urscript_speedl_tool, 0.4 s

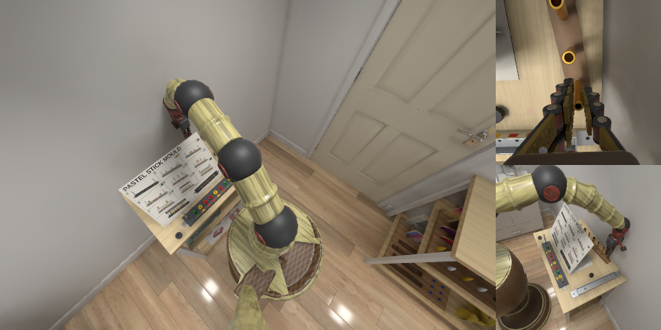R -365 868 699, -1 100 1, -75 -2 66, 11. Base. Camera 1755, 0 86 50, 100 -1 0

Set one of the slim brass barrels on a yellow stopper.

speedl(in_tool([0.000, 0.001, -0.057, 0.00, 0.00, 0.00]), a=5)
rq_move(255)
set_base([0.000, 0.000, 0.000])
